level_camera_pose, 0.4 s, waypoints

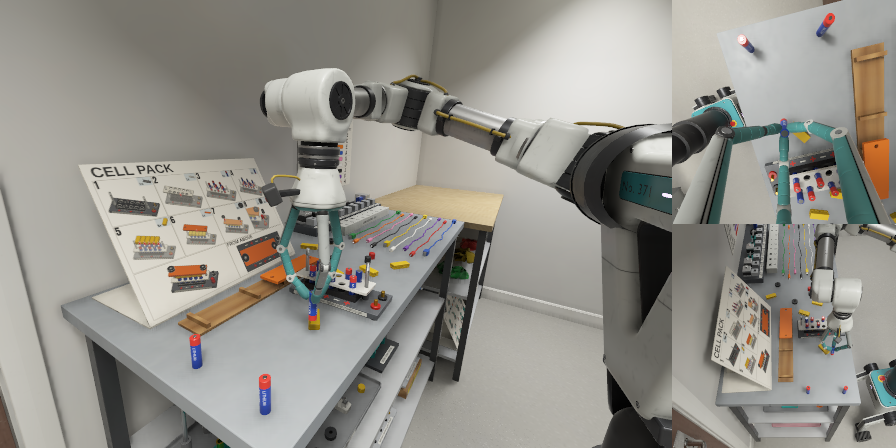R -25 240 438, -1 100 0, -29 0 96, 9, tips 0 -10 199, 10 6 199, -9 5 199. Base. Camera 325, 1 27 96, 100 -5 0
R494560359499600500471500596009t500500500i500500500m500500500 B500500500

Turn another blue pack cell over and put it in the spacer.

R503549396500600500450500586000t500512496i483491493m517490492
